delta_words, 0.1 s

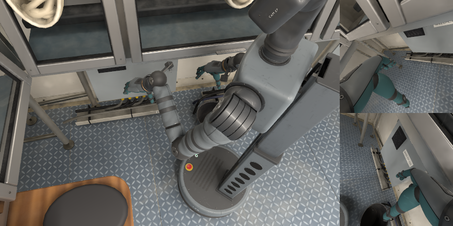R 211 875 705, 0 100 0, -83 0 56, 96, tips 15 -12 123, 23 106 124, 6 106 125, -10 40 66, -22 39 60. L -101 837 593, 0 100 0, 83 0 -56, 96, tips 15 12 123, 21 -106 124, 4 -106 125, -13 -107 122, -28 -104 102. Camera 1642, 2 86 51, 100 -3 0

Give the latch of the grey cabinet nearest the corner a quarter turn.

R down 23 tipaway 0t500500500i499500500m499500500r500500500l500500500 L right 1 down 22 away 1 tipaway 0
